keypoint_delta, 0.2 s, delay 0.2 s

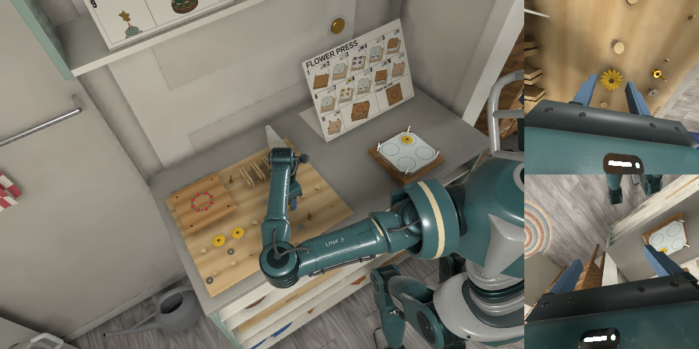R 643 658 696, 0 100 0, -99 0 -16, 110. L -33 940 615, 1 100 1, 50 0 -86, 52. Base. Camera 980, -10 79 61, 99 12 0

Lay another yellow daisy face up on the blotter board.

R500500500 L499514500499501504503501496 B500500500
